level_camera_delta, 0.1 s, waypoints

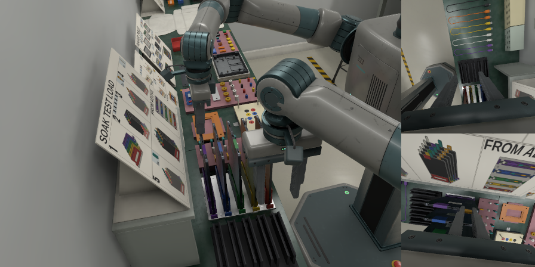R -70 616 742, -8 100 -1, -14 0 99, 20. L 99 538 415, 0 100 0, -99 0 -14, 60. Camera 893, -7 65 75, 99 11 0

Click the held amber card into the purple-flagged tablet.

R499501500500500500514 L500501499500500500500
